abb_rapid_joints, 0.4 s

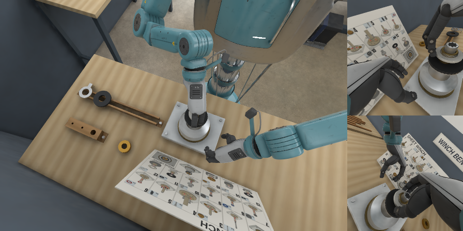R joints 33 20 -48 119 18 -89 38, 423 -50 185, 0 4 -100, 94 34 2, 47, tips 15 14 124, 21 76 126, 4 77 125. L joints 65 30 -85 82 80 -44 29, 478 46 122, -37 -31 -87, -86 47 20, 54, tips 15 -12 124, 21 -81 125, 4 -81 126. Torso joints 438. Base. Camera 643 -20 725, -32 -17 -93, -39 92 -4
T_ROB_R: MoveAbsJ [32.7,20.1,-47.5,119.2,17.9,-89.2,37.6], vmax, fine, tool0;
T_ROB_R: g_MoveTo 47.3;
T_ROB_R: Set_thumb [14.6,14.5,124.0];
T_ROB_R: Set_index [20.8,76.5,125.5];
T_ROB_R: Set_middle [3.9,77.0,125.2];
T_ROB_L: MoveAbsJ [65.5,30.3,-85.3,81.7,80.2,-44.0,29.5], vmax, fine, tool0;
T_ROB_L: g_MoveTo 54.4;
T_ROB_L: Set_thumb [15.4,-12.1,124.2];
T_ROB_L: Set_index [21.2,-81.5,125.2];
T_ROB_L: Set_middle [4.5,-81.4,125.7];
Set_torso [438.3];
Set_base [0.0,0.0,0.0];

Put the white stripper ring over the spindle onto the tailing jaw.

T_ROB_R: MoveAbsJ [31.7,20.4,-47.9,118.3,17.1,-87.4,37.5], vmax, fine, tool0;
T_ROB_R: g_MoveTo 32.4;
T_ROB_R: Set_thumb [15.7,27.7,122.1];
T_ROB_R: Set_index [21.1,67.9,124.1];
T_ROB_R: Set_middle [4.2,73.2,124.5];
T_ROB_L: g_MoveTo 54.9;
T_ROB_L: Set_thumb [15.7,-12.1,123.9];
T_ROB_L: Set_index [21.2,-81.6,125.2];
T_ROB_L: Set_middle [4.5,-80.7,125.6];
Set_base [0.2,-0.1,0.0];
